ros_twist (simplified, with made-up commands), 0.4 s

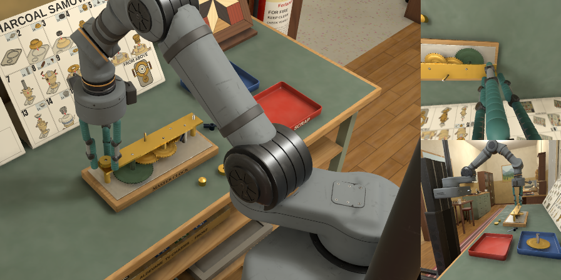R 605 97 100, 0 0 -100, -68 73 0, 35. Base. Camera -181 618 1017, 50 -54 -67, -70 -71 5

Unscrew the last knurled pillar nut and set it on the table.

twist: {linear: {x: 0.000, y: 0.000, z: 0.000}, angular: {x: 0.00, y: 0.00, z: -1.14}}
gripper: {position: 0.021}
cmd_vel: {linear: {x: 0.000, y: 0.000}, angular: {z: 0.000}}
